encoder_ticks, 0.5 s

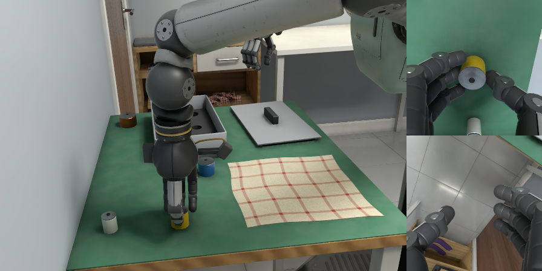R joints 150 66 -136 137 -81 21 112, 364 -329 114, 0 0 -100, 75 66 0, 46, tips 0 -33 145, 23 31 146, 0 31 146, -23 31 146. L joints 118 48 -134 83 -70 21 32, 578 417 35, 1 0 -100, 0 100 0, 27, tips 0 21 144, 23 -17 145, 0 -24 147, -23 -17 145. Torso joints 604. Base. Camera 496 1019 449, 5 -91 -41, -100 -3 -4
3752,2797,496,3611,1121,2292,3326,46,0,-33,145,23,31,146,0,31,146,-23,31,146,3396,2596,527,2997,1256,2282,2410,27,0,21,144,23,-17,145,0,-24,147,-23,-17,145,604,0,0,2048

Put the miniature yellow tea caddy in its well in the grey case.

3751,2797,496,3611,1121,2292,3325,47,0,-33,145,23,31,147,0,31,147,-23,31,147,3444,2554,574,3014,1184,2316,2452,13,0,20,144,23,-17,146,0,-17,145,-23,-17,146,604,0,0,2048
